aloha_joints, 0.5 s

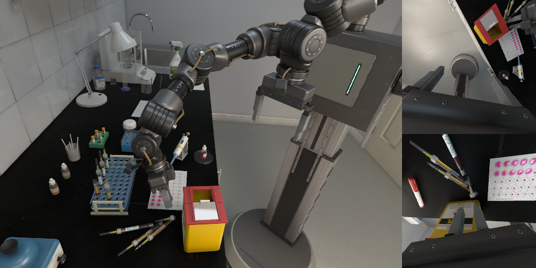R joints 86 10 -124 41 -52 41 -8, 657 -167 99, -10 35 -93, -63 -75 -21, 22. L joints 142 -5 -130 104 -34 41 -159, 457 13 389, 0 0 -100, 0 -100 0, 110. Torso joints 863. Camera 998 235 705, -63 -55 -55, -70 71 9
[2.482, -0.083, -2.277, 1.820, -0.596, 0.712, -2.781, 1.00, 1.494, 0.169, -2.156, 0.717, -0.913, 0.720, -0.146, 0.20, 0.863]

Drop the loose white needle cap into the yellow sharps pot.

[2.481, -0.084, -2.276, 1.819, -0.596, 0.712, -2.781, 1.00, 1.448, 0.143, -2.202, 0.642, -0.864, 0.784, -0.189, 0.20, 0.863]
